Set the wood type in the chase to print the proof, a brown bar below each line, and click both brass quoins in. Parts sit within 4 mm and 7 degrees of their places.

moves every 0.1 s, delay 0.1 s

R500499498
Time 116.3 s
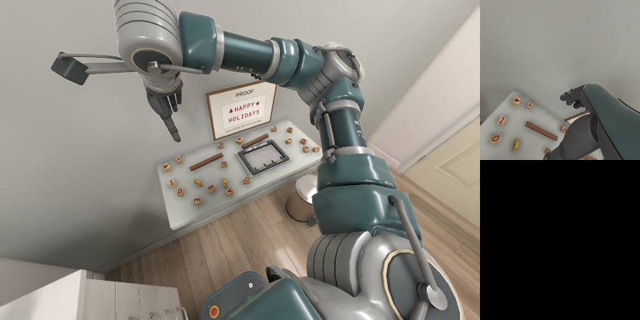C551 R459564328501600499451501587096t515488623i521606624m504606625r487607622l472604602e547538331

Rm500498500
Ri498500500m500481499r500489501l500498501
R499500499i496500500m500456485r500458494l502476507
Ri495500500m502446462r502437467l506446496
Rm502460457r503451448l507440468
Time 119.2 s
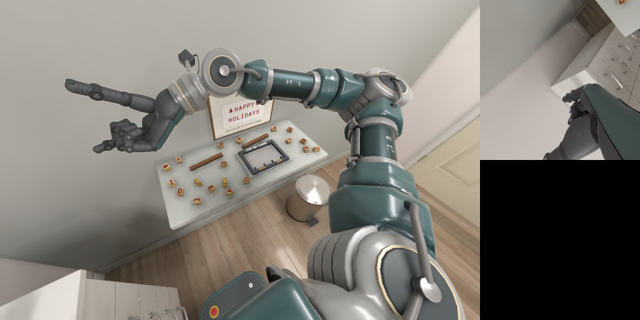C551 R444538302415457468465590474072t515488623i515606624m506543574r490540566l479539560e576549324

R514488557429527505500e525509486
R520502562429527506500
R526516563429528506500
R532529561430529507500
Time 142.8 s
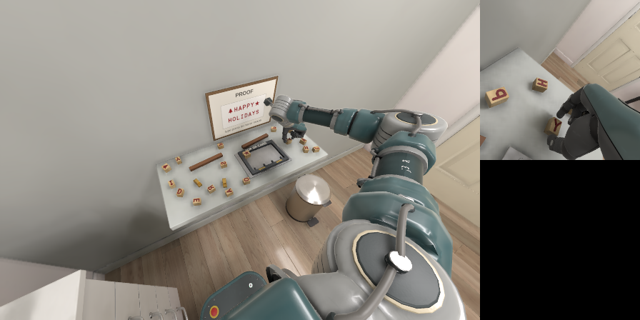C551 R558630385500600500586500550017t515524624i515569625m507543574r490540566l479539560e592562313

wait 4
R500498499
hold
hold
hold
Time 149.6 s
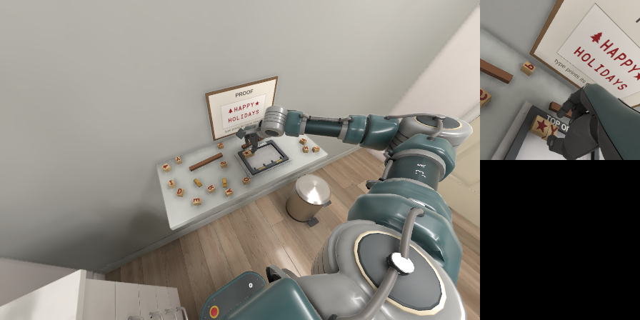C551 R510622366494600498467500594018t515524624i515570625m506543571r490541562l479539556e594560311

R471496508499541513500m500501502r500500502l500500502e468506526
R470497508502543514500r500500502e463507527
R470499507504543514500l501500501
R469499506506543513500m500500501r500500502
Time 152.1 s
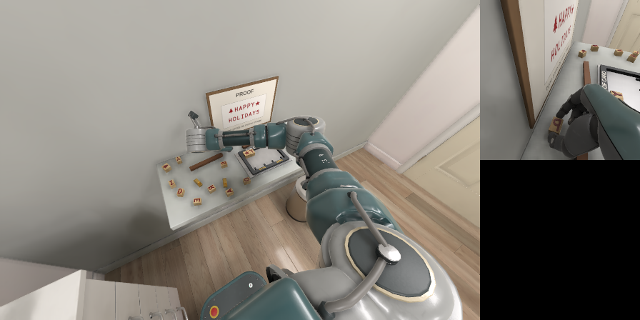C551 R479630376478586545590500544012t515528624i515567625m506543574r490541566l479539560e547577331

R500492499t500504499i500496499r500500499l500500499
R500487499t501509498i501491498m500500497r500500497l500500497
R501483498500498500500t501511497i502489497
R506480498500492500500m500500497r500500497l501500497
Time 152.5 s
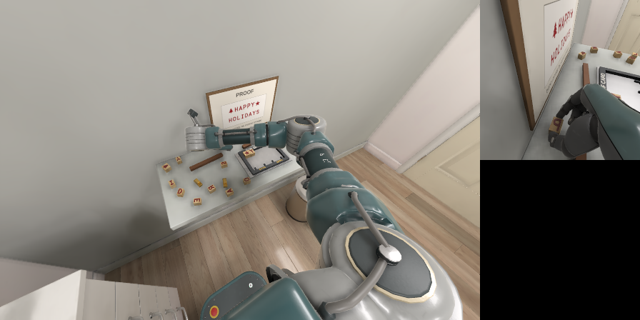C551 R480627376478586545590500544010t515529624i515566625m506543572r490541564l479539558e548575331

R515479497500484500500t501511497i502489497m500500497r500500497l501501498e535482497
R528485495500472500500m500500497r500500497l501501498
R537492493499460500500m500500497r500500497l500500498
R543497492499453500500m500500497r500500497l500500498
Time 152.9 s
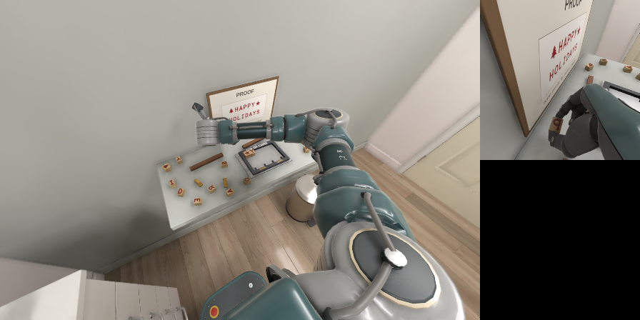C551 R488620374465587536572500569010t515530624i516565625m506543568r490541561l479540555e572568325

R542498492500451500500
R536499492500457500500m500500497r500501497l500501498
R528500493500465500500e542483463
R524501495500469500500e528487471
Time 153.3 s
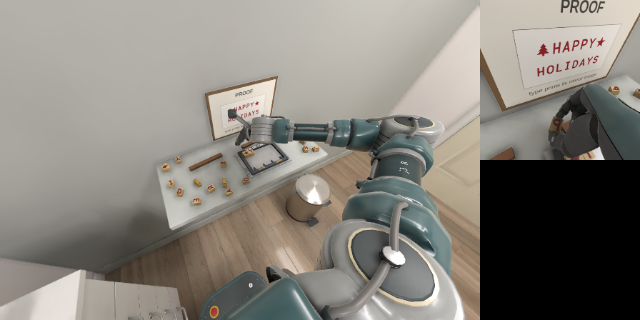C551 R502619371451587508516500599010t515530624i516565625m506544565r491541558l479541552e598561307

R523501496500472501500m500501498r499501499l500501499e520492477
R521501496500476501500
R518501496500479500500
R516502496500479500500
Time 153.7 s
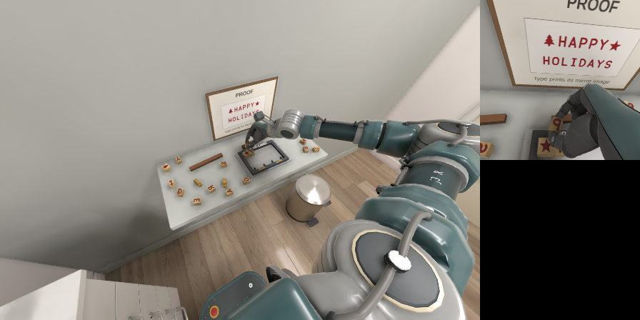C551 R512620369451586489478500598010t515530624i516565625m506544563r490542556l478542551e604558300

R514503496500481500500
R511505496501484500500
R506504497501489500500
hold
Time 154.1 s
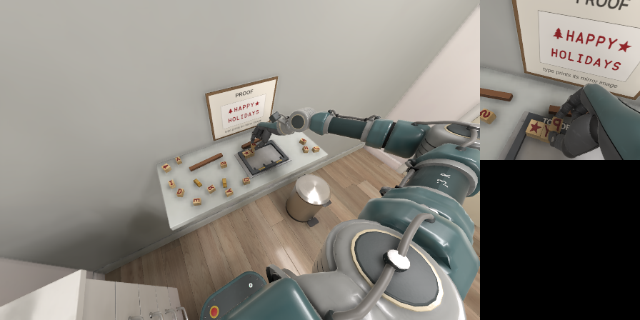C551 R518622368455587478455500589010t515530624i516565625m506544563r490542556l478542551e605559299

hold
R499499497
hold
R501499498500501500500
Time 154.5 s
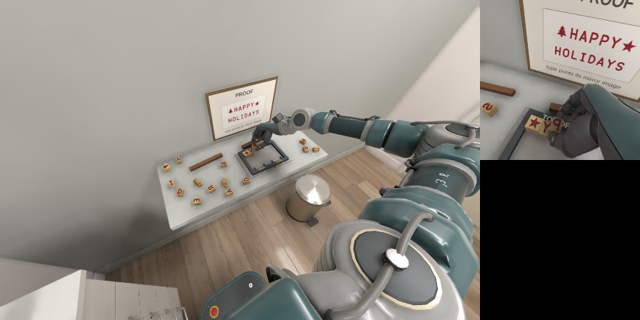C551 R518622367456587477453500588010t515530624i516565625m506544563r490542556l478542551e605559299

R502500498501502500500
R501502498502502500500
R500504498
R500505498500501500500
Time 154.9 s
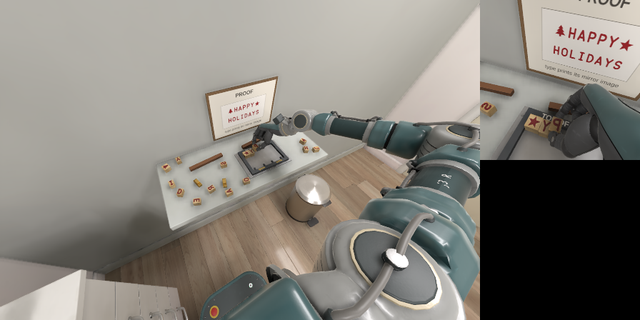C551 R519623367455587479455498589010t515530624i516565625m506544563r490542556l478542551e606558298

R499505498
R499505499
R499505499
R500505498
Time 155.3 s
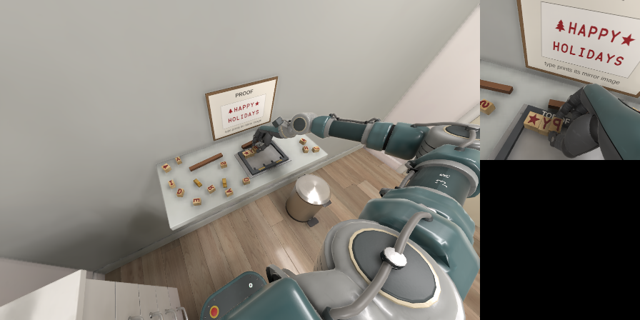C551 R519626367455587479456499590010t515530624i516565625m506544563r490542556l478542551e605559298

R498504498
R497502498
R497501498
R498501498
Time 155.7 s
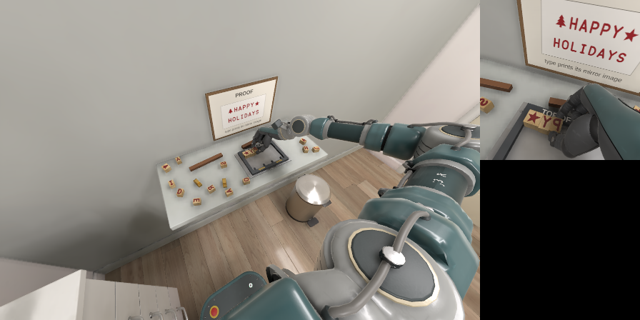C551 R518627367455587479456498590010t515530624i516565625m506544563r490542556l478542551e605559299

hold
hold
hold
Rt501507499i500493499
Rt500501500i500499500
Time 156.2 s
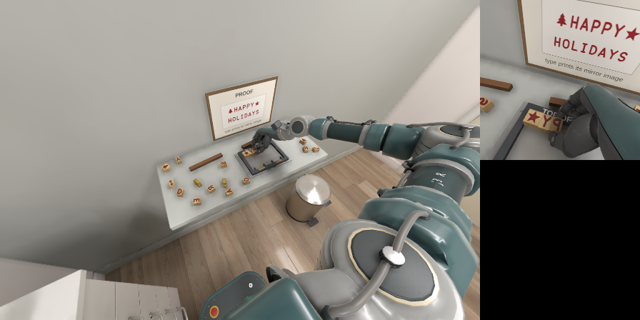C551 R518628367455587479456499590010t515530624i516565625m506544563r490542556l478542551e605559299

Rt500499500i500501500
Rt500499500i500502500
Rt500498500i500502500
hold
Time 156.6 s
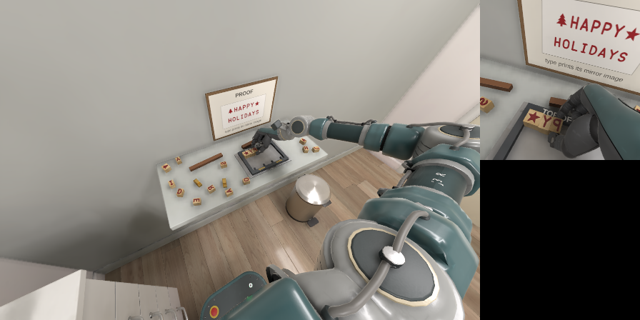C551 R518628367455587479456498590013t515528624i515567625m506544563r490542556l478542551e605559299

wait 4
Ri501501500
hold
Rt500499500m500500501r500500501l500500501
Rt500498500i499500500m500499506r500500503l501498503
Ri499500500m500499508r500499503l500499503
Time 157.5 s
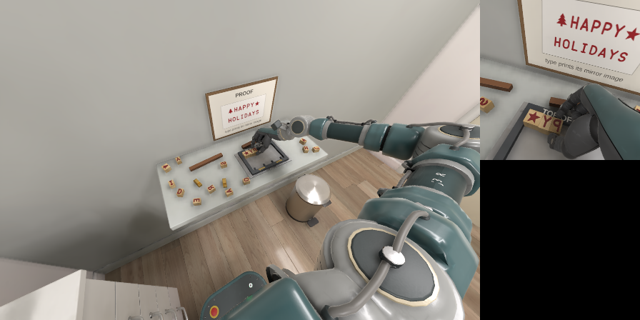C551 R518628367455587479456499590015t515526624i516569626m506544563r490542557l478542552e605559299

R499497498m500499507r500498507l501498505
R499494498m500500502r500499505
R499491499m500500502r500500504l501499504
R501489502501501499500m500500502r500500502l500500502
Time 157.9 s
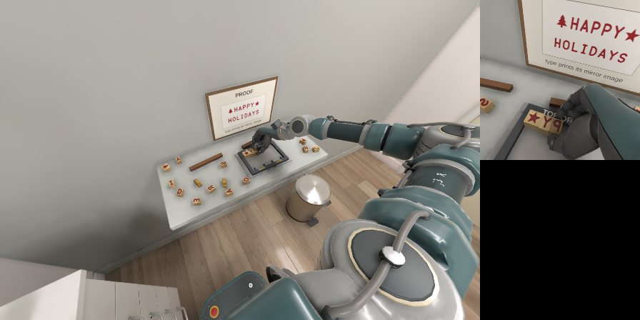C551 R518626367455587479456498590016t515525624i516569626m507543570r490540564l479539557e605559299

R507487510502504496500r500500502l500500502
R514486521503508493500m500500502
R522489534504512489500
R528493543504515486500m500501502
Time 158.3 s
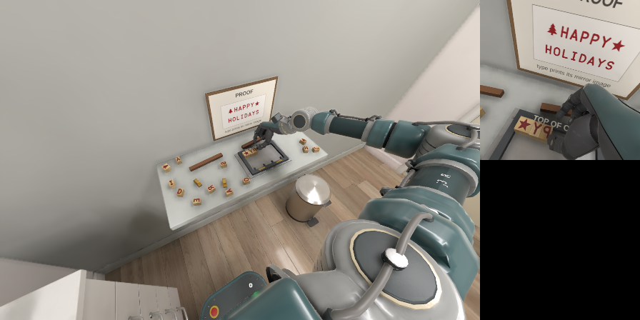C551 R523621374460590485463499593016t515525624i516569626m507543573r490540566l479539560e605558300

R530495547504516485500
R530498547503517484500e484500521
R529500546503516484500e479499524
R525503541502514486500e478498524
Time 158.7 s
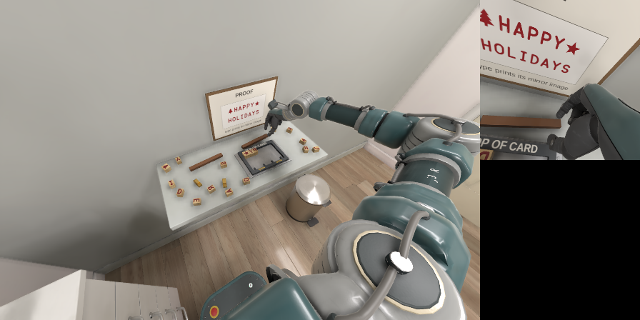C551 R536621395478598497485500599017t515525624i516569626m507544574r490540566l479539560e598558307

R518508529501510490500e481502518
R511508517501507493500
hold
R501500500
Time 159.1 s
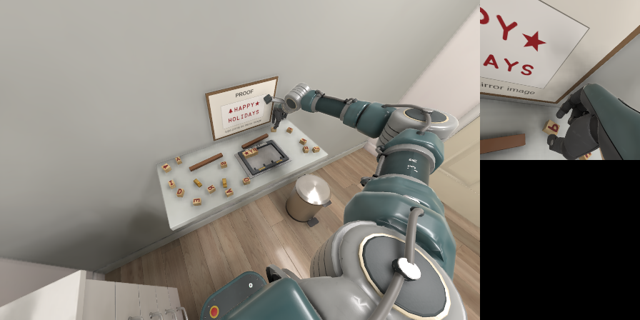C551 R543624406491600500498500600017t515525624i516569626m507544575r490540566l479539560e593559312

hold
hold
R499506500t501501500i500499500
R499511501500499500500t501505499i500495499m500500499r500500499l500500499
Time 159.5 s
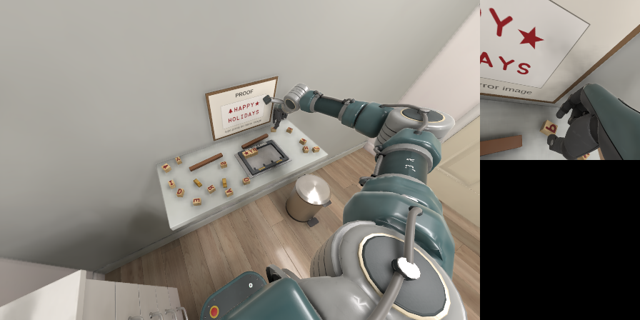C551 R544624406491600500498500600017t515525624i516569626m507544575r490540566l479539560e592559313

R499513500t500502500i499498500m499500500r500500501l501500500
R499512499t500502500i500497500r500499500
R500507498t500506499i500494499m500500498r500500498l500500499
R500502498t500501500i500498500m501500500r500501500l499500500
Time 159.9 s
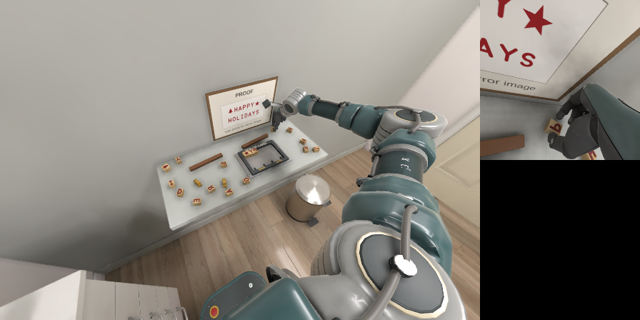C551 R543630407491600500498500600012t515528624i515565625m506544574r490540566l479539559e591561313

Rt500498500i500502500m500500501r500500501l500500501
Rt500497501
Rt500501500i500498500l501500500
Rt500504500i500496500
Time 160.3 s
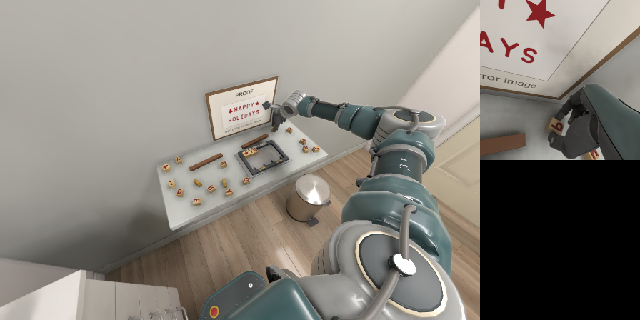C551 R543630407491600500498500600012t515528624i516565625m506544575r490540566l479539560e591561313

R499500499t500505500
Rt500504500i500496500
R499499498t500501500i500498500
R499497498t501504498i501494498m500500498r500500498l500500499
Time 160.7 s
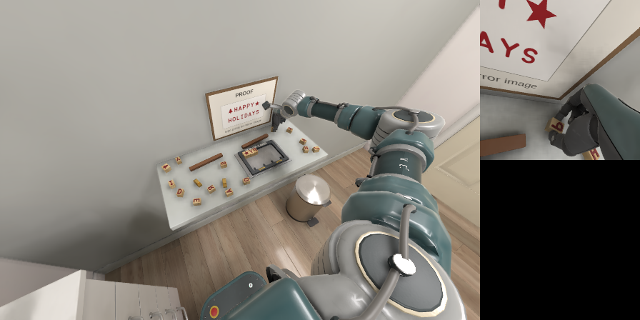C551 R543630407491600500498500600007t515531624i515562626m506544575r490540566l479539560e591561314

R500496497500498500500t501509497i502490496m500500497r500500497l500500497
R502496493500490500500t501511497m500500497r500500497l501500497
R505497487500480500500i501491497m500500497r500500497
R505498485500472500500m500500497r500500497l501501497
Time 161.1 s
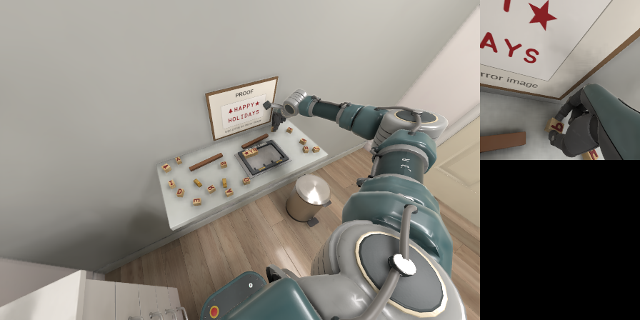C551 R544629405491600499488500599006t515531624i516561625m506544572r490540563l479539557e594560311

R504499486500468500500m500500497r500500497
R503499488500466500500m500500497r500500497l500500498
R501498491500465500500m500500497r500501497l500500498
R498497494500464500500
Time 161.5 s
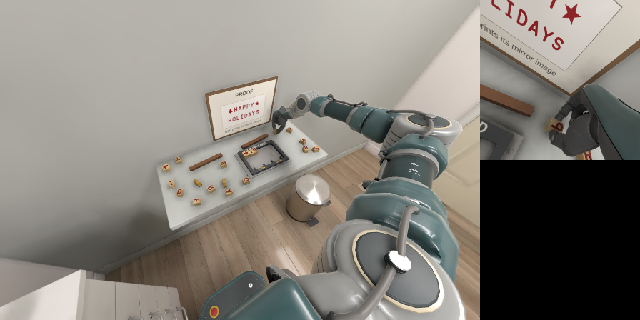C551 R546629400493600495445500584006t515532624i516561625m506544568r490540560l479540554e595562310

R497498497500468501500m500500497r500501498l500501498
R496498499500475501500
R497500499500485500500m500500497r499501498
R499503498
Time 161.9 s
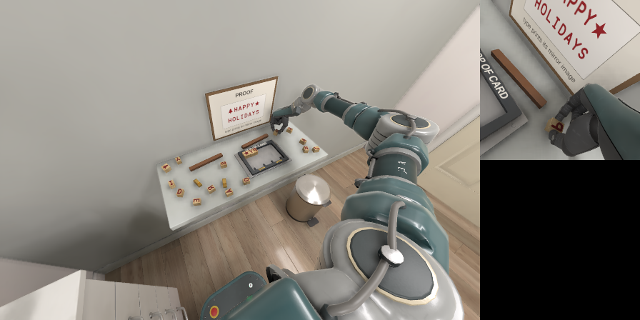C551 R545628400495600493416500555006t515532624i516561625m506544565r490541557l479541552e589565315

R500503498m500501498r500501499l500501499
R500501498
hold
Rr499502499
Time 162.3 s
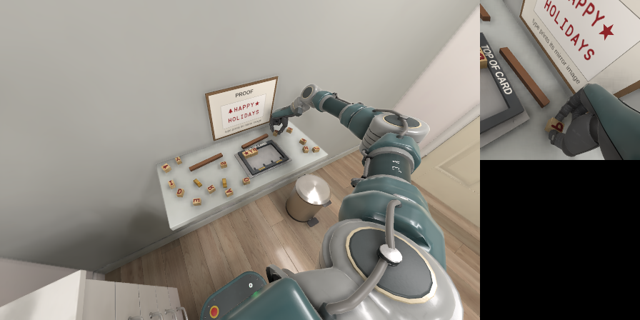C551 R545630400495600492415500553006t515532624i516561625m506545562r490542556l478542551e588565315

Rt500508498i501492498r499501500
Rt500504499i500497499r500500501
Rt500499500i500500499r501499500
Ri500501500
Rt500498500i500501500
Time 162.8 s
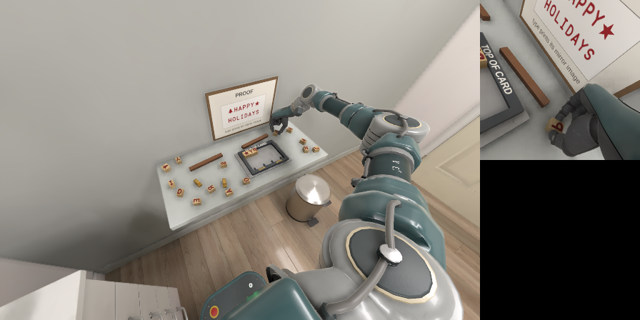C551 R545630400495600492415500553008t515531624i515562625m506545562r490542556l478542551e588565315

Ri500501500
Ri500501500
R499497499t500499500m500500501r500500501l500500501
R499495499i500501500m500500502r500499504l500499503
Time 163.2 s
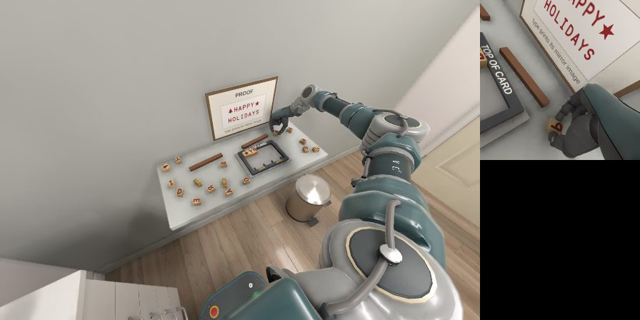C551 R545630400495600492415500553010t515529624i515563625m506545562r491542556l478542551e588565315

R499493498t500499500i500502500m500499507r499499504
R500491498t500499500m500499505r499499507l501498505
R500489498501506500500m500499507l500500503
R500489498501513500500m500500505r500500504l500500503
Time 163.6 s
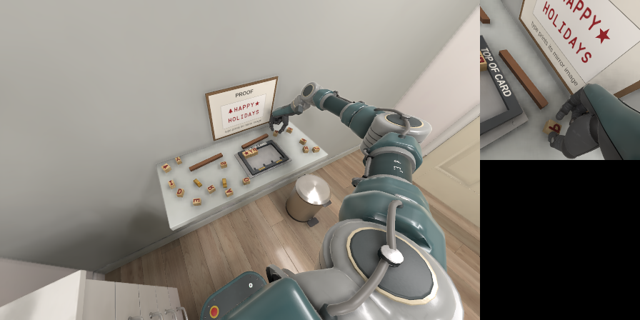C551 R545627400495600492415500553012t515528624i516566625m506544568r490540562l479540555e590564314

R501492497501523499500m500500505r500500502l500500502
R500496498501531498500m500500502r500500502
R500498498501534498500m500500502l500500501
R499498498502534498500l500500501
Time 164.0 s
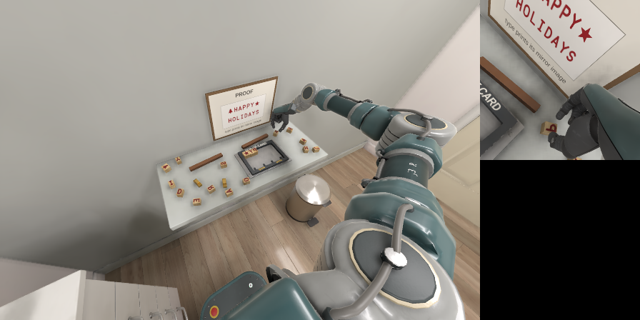C551 R545624400495600496440501580012t515528624i516566625m506543573r490540566l478540558e596561309

R499499498501534498500
R499498499501536499500
R499499499501539498500
R499499499501540498500l501499501
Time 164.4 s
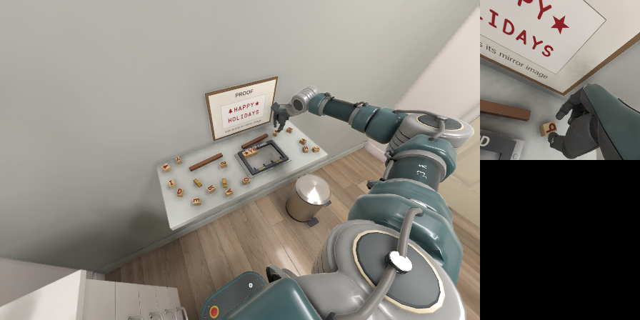C551 R545624400496600499486501599012t515528624i516566625m507544574r490541566l478540559e597560308

R500498499501541497500e483499517
R500498499500540497500
R499497500500531498500
R499499499500520499500
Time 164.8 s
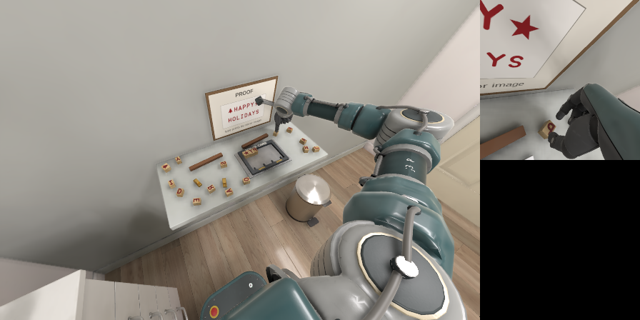C551 R545623400499600501541500591012t515528624i516566625m507544574r490540566l479539560e590560315

R500500498500510499500
hold
R500499498
hold
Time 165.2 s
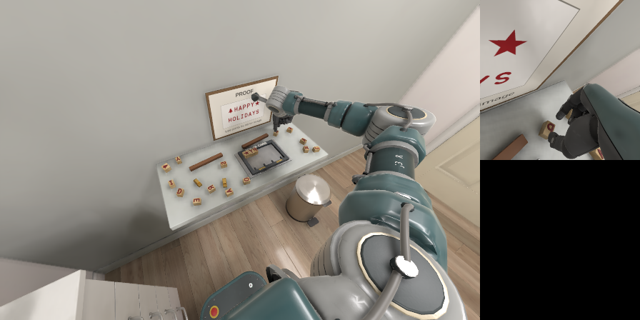C551 R546624400500600501553499585012t515528624i516566625m507544574r490540566l479539560e588560316

Rt500496500i499504500
R499504499499499501500
R498509498499497501500
R498513498
R499512498
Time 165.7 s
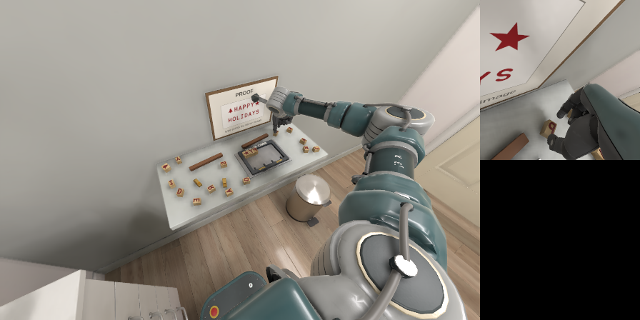C551 R545626399500600500551501586017t515524624i515570625m507544575r490540566l479539560e588561316

R500507499
R500502499
hold
R500499498500499500500
